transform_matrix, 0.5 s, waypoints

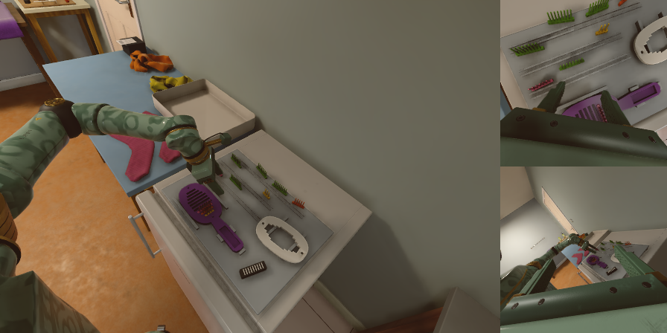R 384 -195 335, 31 95 -5, 87 -30 -39, 110. L 498 336 64, 38 -18 -91, -43 -90 0, 67. Camera 300 -51 613, 42 53 -74, 84 -54 10
right matrix: 0.382 0.871 0.308 0.384 -0.073 -0.304 0.950 -0.195 0.921 -0.386 -0.053 0.335; gripper: 0.110
left matrix: 0.819 -0.431 0.379 0.498 -0.390 -0.902 -0.183 0.336 0.421 0.002 -0.907 0.064; gripper: 0.067

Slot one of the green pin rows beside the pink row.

right matrix: 0.383 0.871 0.308 0.384 -0.073 -0.304 0.950 -0.195 0.921 -0.386 -0.053 0.335
left matrix: 0.900 0.131 0.416 0.541 0.117 -0.991 0.058 0.341 0.420 -0.003 -0.907 0.063
